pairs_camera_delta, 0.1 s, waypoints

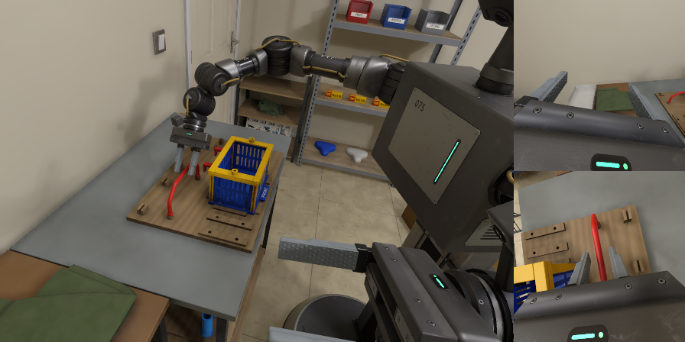R -219 -4 881, -22 97 2, -97 -23 13, 34. L 26 92 231, -99 -12 11, 13 -23 96, 110. Base. Camera 653, 11 -81 -58

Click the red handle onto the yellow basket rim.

R: position x=-3 y=+17 z=+5 rotation rx=+0.1 ry=+0.1 rz=+0.1 | L: position x=+0 y=+0 z=+0 | base forward=+0 left=+0 turn_left=+0.0
